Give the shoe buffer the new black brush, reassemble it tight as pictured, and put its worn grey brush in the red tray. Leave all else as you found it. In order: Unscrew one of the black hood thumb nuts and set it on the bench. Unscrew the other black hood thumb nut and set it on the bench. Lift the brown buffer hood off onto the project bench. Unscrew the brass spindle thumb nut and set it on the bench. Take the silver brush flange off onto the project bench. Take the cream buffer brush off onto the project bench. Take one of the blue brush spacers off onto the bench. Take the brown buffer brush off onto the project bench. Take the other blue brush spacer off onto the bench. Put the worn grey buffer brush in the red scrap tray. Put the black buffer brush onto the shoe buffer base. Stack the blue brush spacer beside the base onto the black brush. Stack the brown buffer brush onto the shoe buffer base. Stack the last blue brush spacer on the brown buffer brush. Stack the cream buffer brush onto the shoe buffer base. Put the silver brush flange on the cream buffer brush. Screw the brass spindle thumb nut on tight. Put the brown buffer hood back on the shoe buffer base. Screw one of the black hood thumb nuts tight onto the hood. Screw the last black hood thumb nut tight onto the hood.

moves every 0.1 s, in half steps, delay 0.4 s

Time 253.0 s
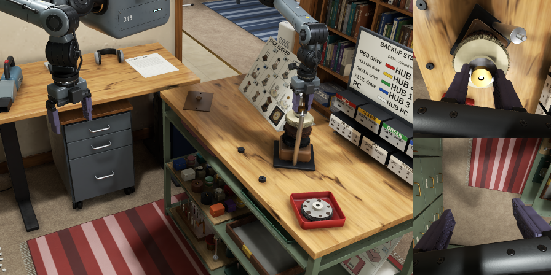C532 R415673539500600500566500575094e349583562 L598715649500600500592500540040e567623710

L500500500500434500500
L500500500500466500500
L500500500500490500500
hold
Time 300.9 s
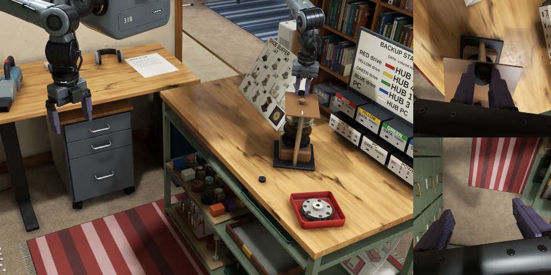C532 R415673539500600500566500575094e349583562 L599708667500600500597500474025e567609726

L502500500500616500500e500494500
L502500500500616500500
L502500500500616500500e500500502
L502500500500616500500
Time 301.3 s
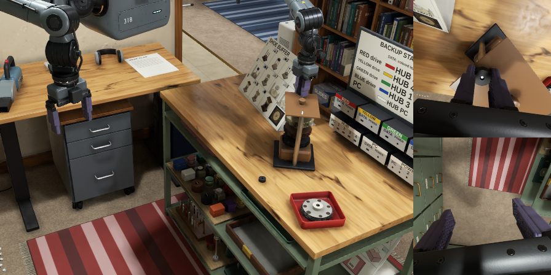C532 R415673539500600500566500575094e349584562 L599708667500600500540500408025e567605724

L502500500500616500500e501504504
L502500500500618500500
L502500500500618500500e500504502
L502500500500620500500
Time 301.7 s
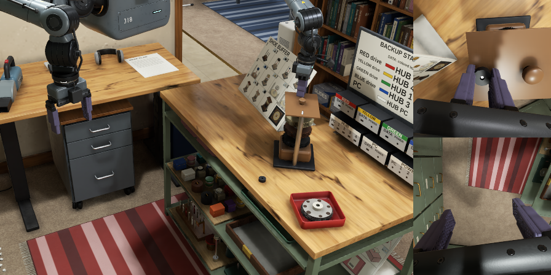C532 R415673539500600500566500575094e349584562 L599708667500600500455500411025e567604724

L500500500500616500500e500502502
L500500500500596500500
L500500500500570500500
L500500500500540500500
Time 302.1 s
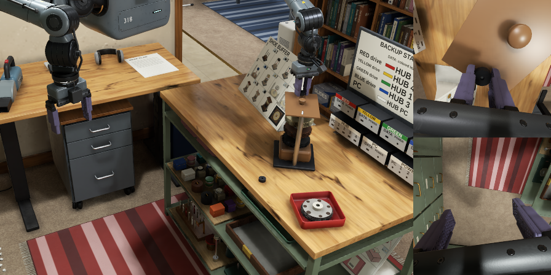C532 R415673539500600500566500575094e349583562 L600708667500600500403500476025e567604724

hold
hold
L500500500500528500500
L500500500500552500500
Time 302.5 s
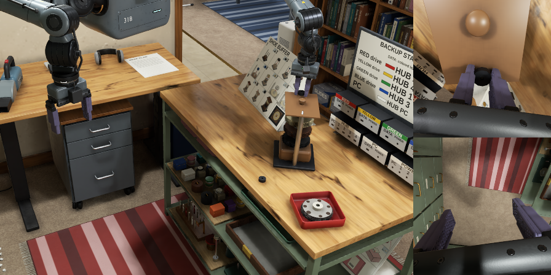C532 R415673539500600500566500575094e349583562 L599708667500600500407500538026e567604723

L500500500500540500500
L500500498
hold
hold
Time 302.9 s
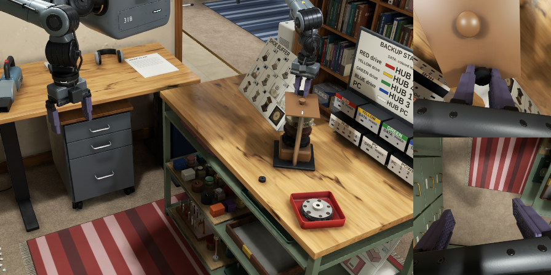C532 R415673539500600500566500575094e349583562 L600708667500600500414500552026e567603723

L500498498500504500524
hold
hold
hold
hold
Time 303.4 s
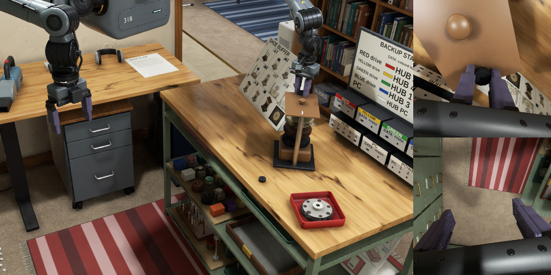C532 R415673539500600500566500575094e349583562 L600708667500600500421500561026e567603723

hold
hold
hold
L498476498500488500500
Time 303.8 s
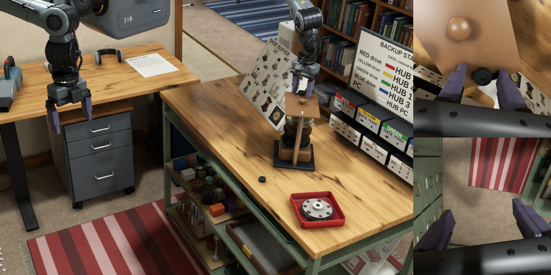C532 R415673539500600500566500575094e349583562 L600707667500600500422500562050e567602723

L495454491500470500500
L478452461500450500500
L455464430500434500500
L440484408500432500500
L436500398500432500500
L434512395500434502500
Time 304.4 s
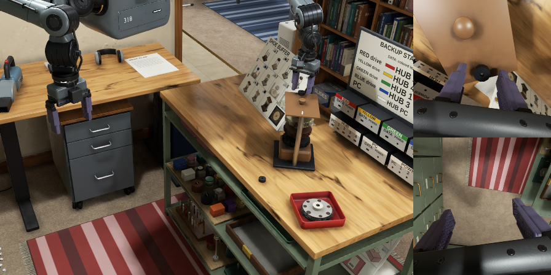C532 R415673539500600500566500575094e349583562 L599702666500600500415500553050e567601724

L436518394500434500500e490516406
L436526396500434500500
L439534400498432500500
L447560415498430500500
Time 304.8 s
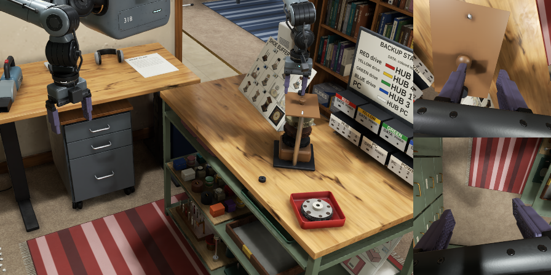C532 R415673539500600500566500575094e349583562 L587698647500600500400500506050e567602712

L455586432500428500500
L466606450500430500500
L479616465500434498500
L484620474500434498500
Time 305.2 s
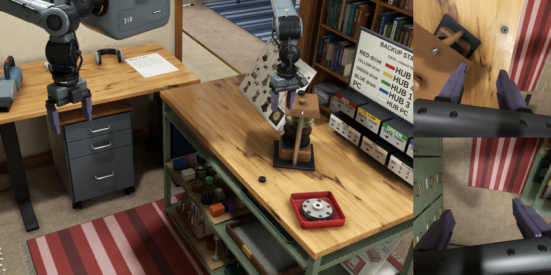C532 R415673539500600500566500575094e349584562 L574704624500600500410500456050e564608691

L486620476498436500500
L489618479498444500500
L492610485500456498500
L495590491500472498500
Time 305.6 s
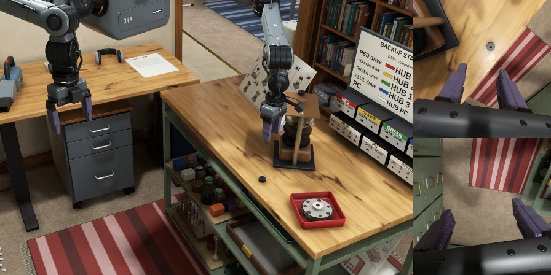C532 R415673539500600500566500575094e349584562 L566726612500600501445500417050e558625677

L499562496500488498500
L506532501
hold
hold
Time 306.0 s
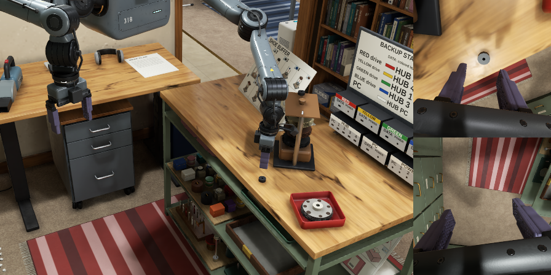C532 R415673539500600500566500575094e349584562 L563751607499600500484500401050e545643667

L502500500
hold
hold
L500520500
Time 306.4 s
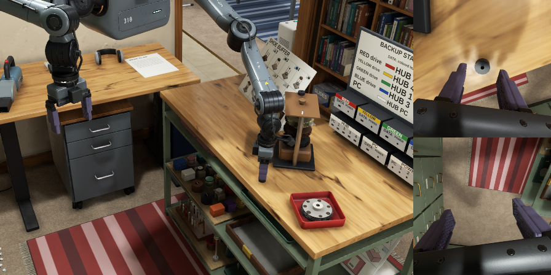C532 R415673539500600500566500575094e349583562 L563760607500600500489500401050e538649663

L500540500
L494542501e432532468
L498526498500500500460e451522481
L506510497500500498460e476510491
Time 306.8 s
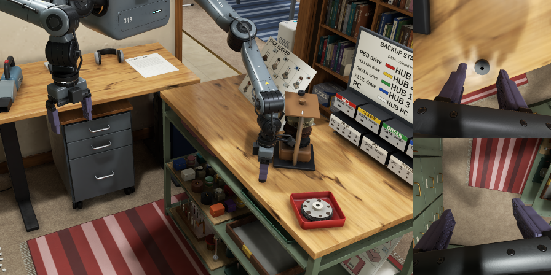C532 R415673539500600500566500575094e349583562 L563760607500600500489500401050e538649663

L502504498500500498460
L500502500500500500500
hold
L500500500500500500463
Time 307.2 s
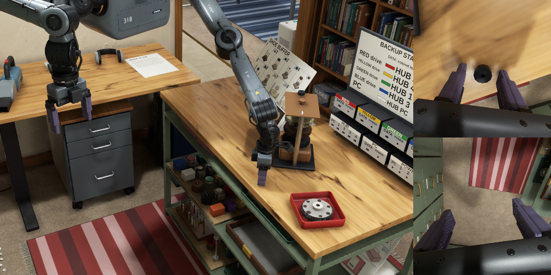C532 R415673539500600500566500575094e349583562 L562767607500600500489500401050e525655656

hold
hold
hold
hold
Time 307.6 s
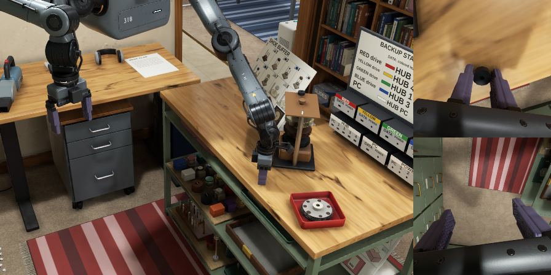C532 R415673539500600500566500575094e349583562 L563768607500600500489500401026e524656656

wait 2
L500476502e558468520
L502448500500498500500e597438538
L512410498498488500500
L507390505500476502500
L514376510500462502500
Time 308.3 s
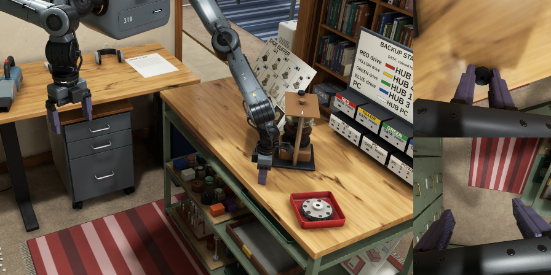C532 R415673539500600500566500575094e349583562 L562768607500600501489500401025e524656656

L520372513500448502500
L527380520500426502500
L532392524502408502500e535454547
L536408527502402502500e528456536
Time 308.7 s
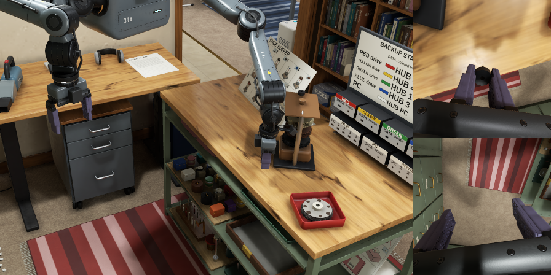C532 R415673539500600500566500575094e349583562 L564747607500600500502500400025e546641667

L538422527502400500500e523442529
L536432527500398500500e522430523
L536438525500398502500e515426518
L536446527500398502500e511436519
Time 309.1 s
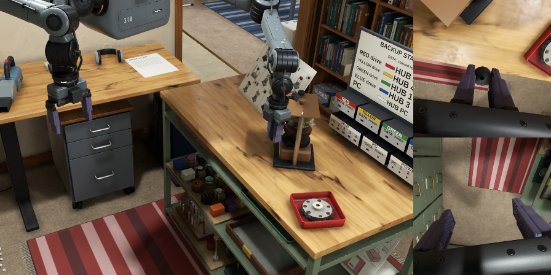C532 R415673539500600500566500575094e349583562 L570722612500600499558499418025e557628678

L538452527500400502500e509452521
L536460527500400500500e507464521
L536466525502400500500e504474516
L536472525500400500500e505484519
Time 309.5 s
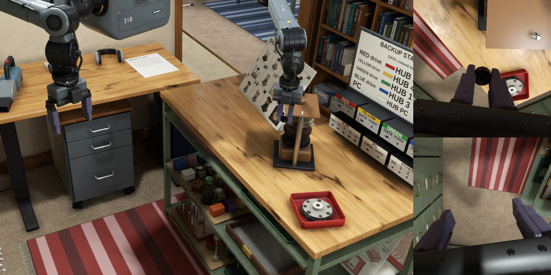C532 R415673539500600500566500575094e349584562 L578707618500600500598500482025e562614684

L538474527500398500500e505488519
L538478525500398500500e504494516
L536490523500404500500
L525518519500430500500
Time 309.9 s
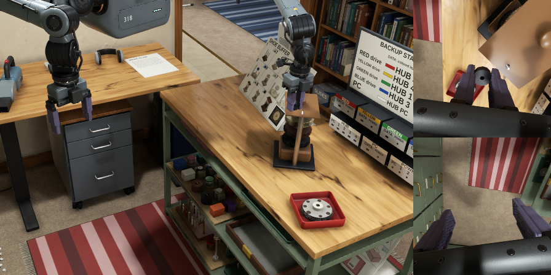C532 R415673539500600500566500575094e349583562 L586699623500600500583500555025e563605688

L514540512500462500500
L505534503500484500500
L500512500
hold
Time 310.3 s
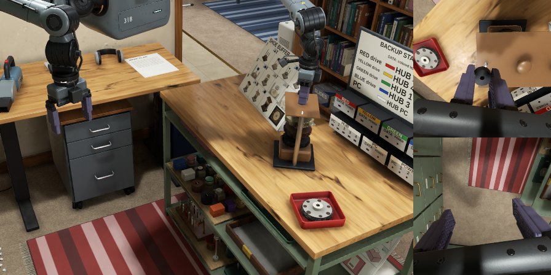C532 R415673539500600500566500575094e349583562 L594696629500600500525500597025e565605692

L500500500500500500500
hold
L500510500
L500522500
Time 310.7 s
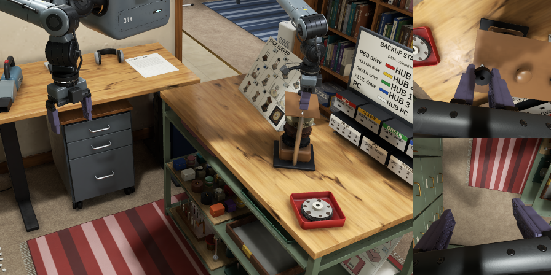C532 R415673539500600500566500575094e349583562 L595701630500600500514500599025e565609692

L500528500
L500526500
L500516500
hold
hold
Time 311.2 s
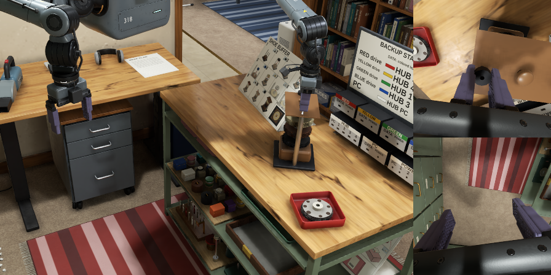C532 R415673539500600500566500575094e349583562 L595704630500600500514500599025e565611692

L500504500500548500500
L500504500500598500500e497478492
L500504500500618500500
L500504500500620500500
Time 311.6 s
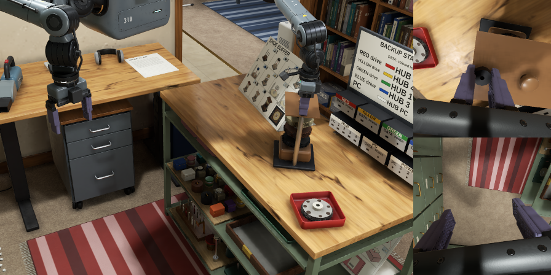C532 R415673539500600500566500575094e349583562 L595707630500600500514500599025e564612692

L500504500500618500500e497476490
L500504500500618500500
L500504502500618500500
L502504502500620500500e497488494
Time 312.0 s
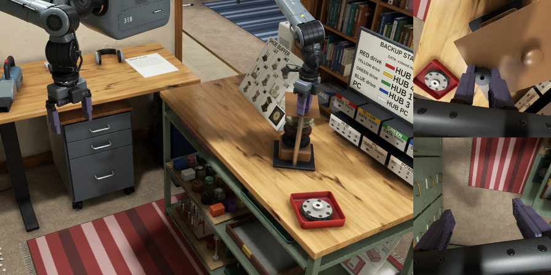C532 R415673539500600500566500575094e349584562 L595707630500600500574500567025e564609690

L502504502500620500500e500496500
L502504502500618500500e503504504
L502504502500618500500e503506504
L502504502500618500500
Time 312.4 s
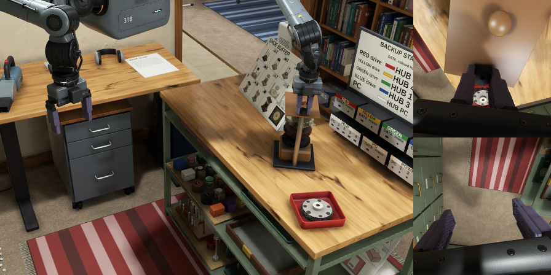C532 R415673539500600500566500575094e349583562 L595707630500600500599500484025e563604688

L502504502500620500500e500500500
L502504500498620500500e500506500
L502504500500618500500e503504504
L502504500498618500500e500504500
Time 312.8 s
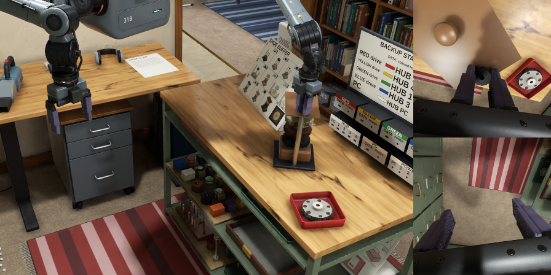C532 R415673539500600500566500575094e349583562 L595707630500600500550500413025e563603688

L502504500498620500500e500498502
L502504500500620500500e500498500
L502504500498618500500e500504500
L502504500498618500500e503506506
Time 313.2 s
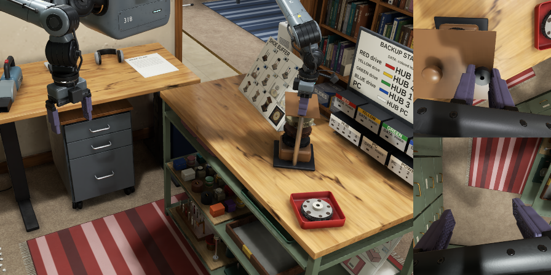C532 R415673539500600500566500575094e349583562 L595707630500600500463500407025e563603688

L502504500498620500500e500506500
L502504498498618500500e500502500
L502504498498620500500e500502498
L502504498500616500511
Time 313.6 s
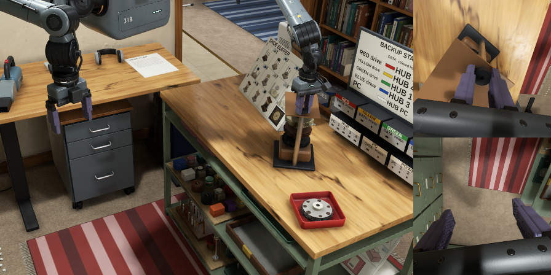C532 R415673539500600500566500575094e349584562 L595707630500600500404500471025e563603688

L502504500500594500500e500500500
L500504500498568500500
L500504500500536500500
L500504500500512500500
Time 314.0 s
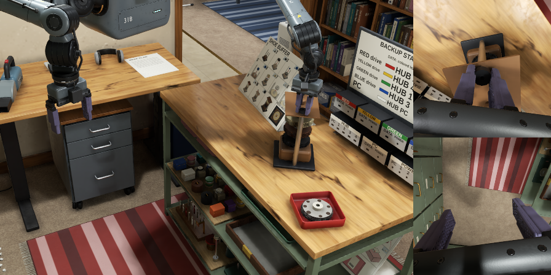C532 R415673539500600500566500575094e349583562 L595707630500600500418500557025e563603688

hold
hold
hold
hold
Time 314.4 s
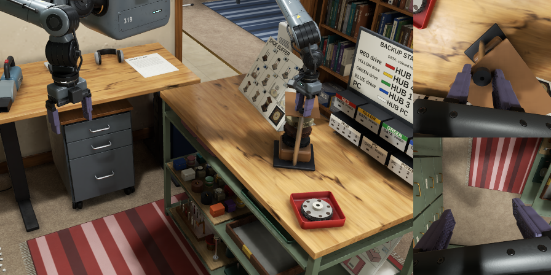C532 R415673539500600500566500575094e349584562 L595708630500600501448500586036e563602687

L500500500500450500500
L500500500500400500500
L500500500500384500500
L500500500500384500500
L500500500500384500500
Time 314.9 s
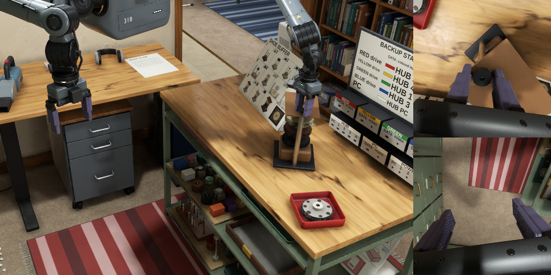C532 R415673539500600500566500575094e349584562 L595707630500600500448500586036e563602688

L500500500500382500500
L500500500500382500500
L500500500500382500500
L500500500500384500500e499510504
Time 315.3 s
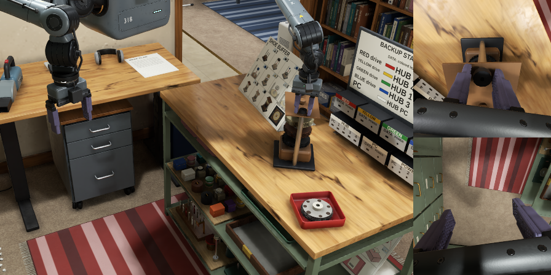C532 R415673539500600500566500575094e349584562 L595707630500600500402500521036e564607690

L500500500500384500500
L500500500500382500500e502498498
L500500502500382500500
L502498500500384500500e500500500
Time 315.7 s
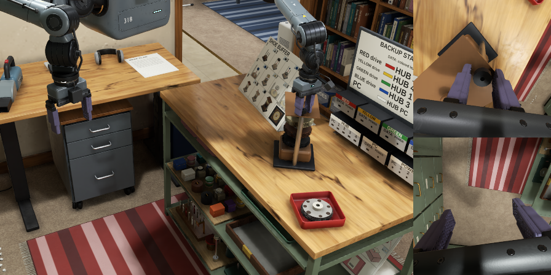C532 R415673539500600500566500575094e349584562 L595707630500600500423500436036e565613692

L500500500500384502500e499494496
L500498498500382500500e501496496
L500500500500382500500e502500500
L498502502500382500500e502498500
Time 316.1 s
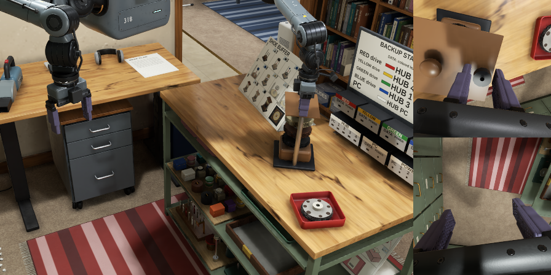C532 R415673539500600500566500575094e349584562 L595707630500600500501500400036e565614692

L500500500500382500500
L500500498500384500500e500500498
L500500502500384502500e500490498
L500496500500382500500
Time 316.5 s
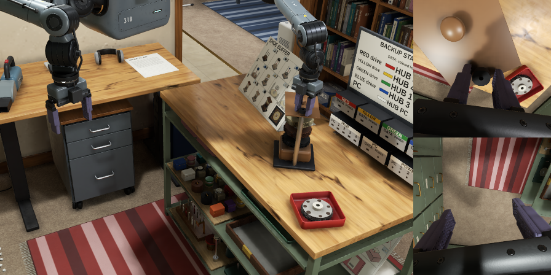C532 R415673539500600500566500575094e349583562 L595707630500600500579500439036e565613692

L500498500500382500500e502500500
L500502500500382502500
L502500500500386500464
L500502502500408500500e501516506
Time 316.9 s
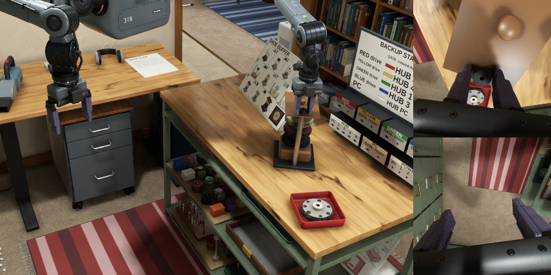C532 R415673539500600500566500575094e349584562 L595707630500600500597500523036e564613692

L498500500500434500500
L500498498500464500500
hold
hold
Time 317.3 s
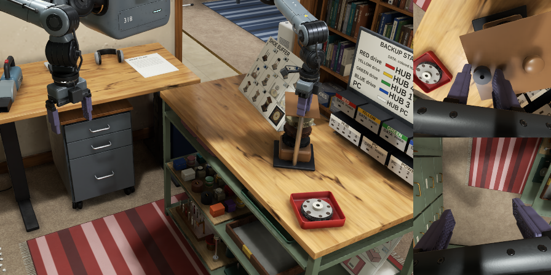C532 R415673539500600500566500575094e349583562 L596707630500600500543500590036e564615692

hold
hold
L500500500500550500500e499478496
L500500500500600500500e499464492
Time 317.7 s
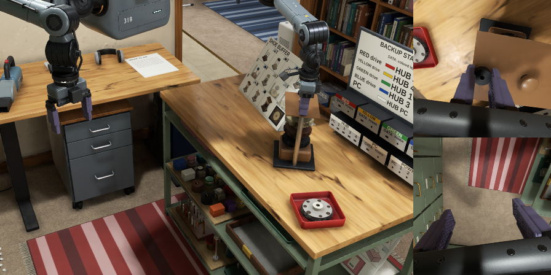C532 R415673539500600500566500575094e349584562 L595707630500600500513500599025e565617692

L500500500500616500500
L500500500500616500500
L500500500500618500500
L500500500500618500500
L500500502500616500500
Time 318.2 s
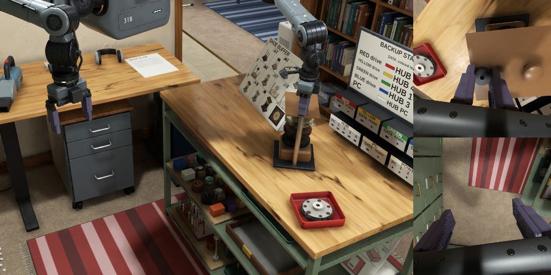C532 R415673539500600500566500575094e349583562 L595707630500600500549500587025e564613691

L502500502500616500500e497472492
L502500502500618500500
L502500502500618500500
L502500502500618500500e500492500
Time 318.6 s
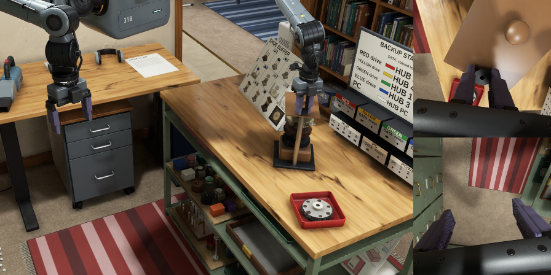C532 R415673539500600500566500575094e349583562 L595707630500600500599500517025e564608690

L502500502500618500500e500502500
L502500502500618500500e500504500
L502500500500616500500e503504506
L504500499500616500500
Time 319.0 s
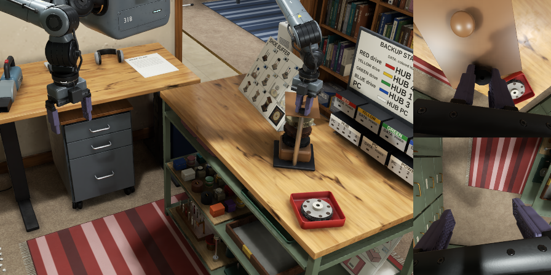C532 R415673539500600500566500575094e349583562 L595707630500600500575500433025e563603688

L504500499500618500500e500500498
L504500499498618500500e503504506
L504500499498616500500e500502500
L502500500500616500500e500502500
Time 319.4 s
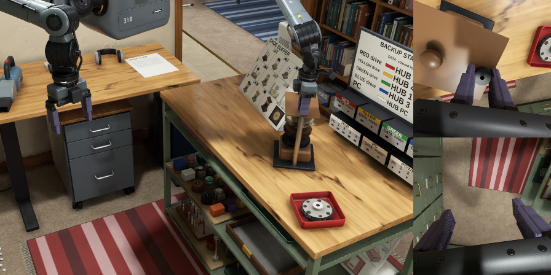C532 R415673539500600500566500575094e349584562 L595707630500600500495500400025e563603688

L502500500498618500500e500500502
L502500498498618500500e500502500
L502500498500618500500e500502498
L502500498498618500500e500500500
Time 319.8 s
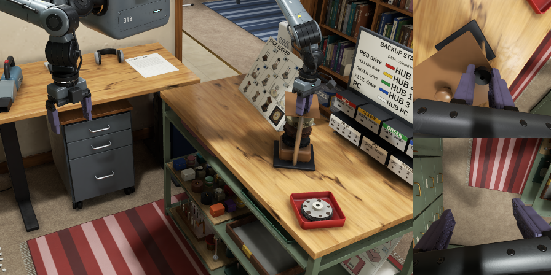C532 R415673539500600500566500575094e349583562 L595707630500600500419500442025e563603688

L502500498498614500511e500496502
L502500498500592500500
L500500500500566500500
L500500500498536500500
